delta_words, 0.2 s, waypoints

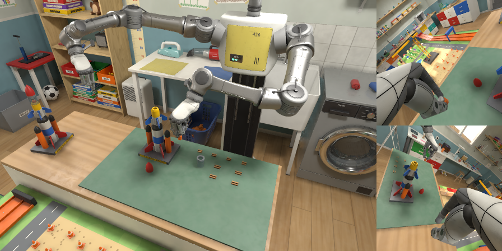R -460 503 1001, 0 100 0, 53 0 -85, 4, tips 16 36 134, 17 65 136, 6 47 80, -11 43 71. L -41 585 742, 0 100 0, 74 0 67, 2, tips 16 -37 135, 17 -63 136, 7 -48 70, -11 -46 62. Base. Camera 830, -1 59 81, 100 1 0

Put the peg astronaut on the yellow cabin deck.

R right 0t500500500i500500500m500500500r500500499 L left 32 up 25 away 42 cw 2 close 2t500491497i501509497m500500500r500500500 B500500500
